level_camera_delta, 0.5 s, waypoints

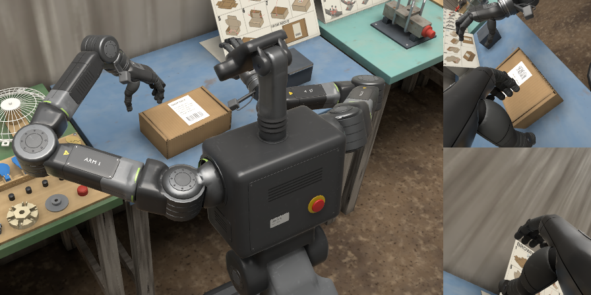R 49 1020 1438, -45 43 79, -21 -90 37, 70, tips 15 4 124, 21 89 126, 4 89 126, -13 90 122, -27 91 108. L -176 1017 1220, -3 100 -1, -86 -3 -51, 71, tips 15 -4 124, 21 -89 125, 4 -89 125, -12 -90 122, -27 -91 108. Base. Camera 1211, 2 69 72, 100 -3 0

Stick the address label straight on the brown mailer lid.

R500500498500500500501t500501500i500500500m500500500r500500500l500500500 L500500500500500500501i500500500m500500500r500500500l500500500 B500500500
